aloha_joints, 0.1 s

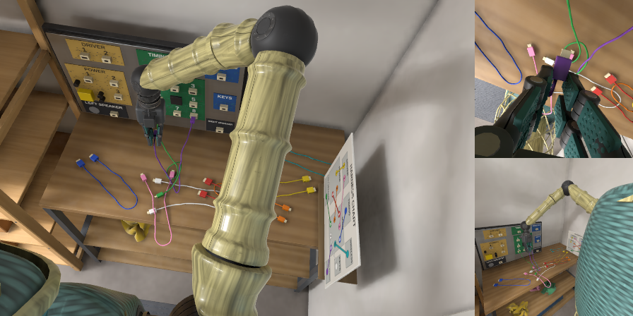R joints 122 25 32 103 -54 -49 56, 711 -161 989, -13 3 -99, -19 -98 -1, 15. Torso joints 761. Camera 33 -214 1954, 49 -17 -85, -21 -98 8
[2.127, 0.443, 0.557, 1.801, -0.941, -0.863, 0.978, 0.13, 0.761]

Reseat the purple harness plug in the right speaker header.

[2.091, 0.371, 0.602, 1.724, -0.933, -0.870, 0.981, 0.00, 0.760]
